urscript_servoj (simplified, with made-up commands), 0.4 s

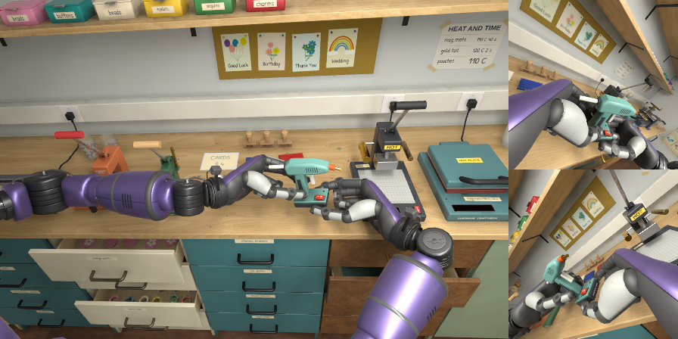R joints 39 37 8 64 105 -86 10, 828 -512 125, -15 97 -19, 99 15 -1, 32, tips 27 41 217, 27 123 218, 11 76 127, -17 71 113, -37 69 102. L joints 74 -8 -82 76 5 -47 147, 820 -450 166, 19 -93 -31, -98 -21 2, 23, tips 26 -57 217, 41 -106 219, 11 -108 219, -18 -75 98, -39 -73 89. Torso joints 414. Camera 102 -662 895, 67 34 -66, 39 -92 -7
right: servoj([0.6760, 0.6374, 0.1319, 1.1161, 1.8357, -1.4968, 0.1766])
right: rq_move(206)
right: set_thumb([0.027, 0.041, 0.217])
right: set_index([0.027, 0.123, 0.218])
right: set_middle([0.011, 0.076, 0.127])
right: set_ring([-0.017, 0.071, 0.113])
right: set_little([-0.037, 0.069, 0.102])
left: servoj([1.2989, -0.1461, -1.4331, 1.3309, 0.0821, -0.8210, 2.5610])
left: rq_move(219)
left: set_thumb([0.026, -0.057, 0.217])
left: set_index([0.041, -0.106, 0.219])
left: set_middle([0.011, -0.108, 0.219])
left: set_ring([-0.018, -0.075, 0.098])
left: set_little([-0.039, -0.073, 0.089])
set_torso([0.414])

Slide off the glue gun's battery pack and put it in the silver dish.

right: servoj([0.6788, 0.6385, 0.1312, 1.1119, 1.8356, -1.4992, 0.1753])
right: rq_move(230)
right: set_thumb([0.028, 0.068, 0.211])
right: set_index([0.030, 0.098, 0.213])
right: set_middle([0.011, 0.075, 0.124])
right: set_ring([-0.017, 0.071, 0.111])
right: set_little([-0.036, 0.069, 0.100])
left: servoj([1.2977, -0.1455, -1.4323, 1.3323, 0.0806, -0.8189, 2.5624])
left: rq_move(242)
left: set_thumb([0.030, -0.095, 0.203])
left: set_index([0.038, -0.087, 0.212])
left: set_middle([0.010, -0.089, 0.211])
left: set_ring([-0.018, -0.076, 0.098])
left: set_little([-0.038, -0.073, 0.089])
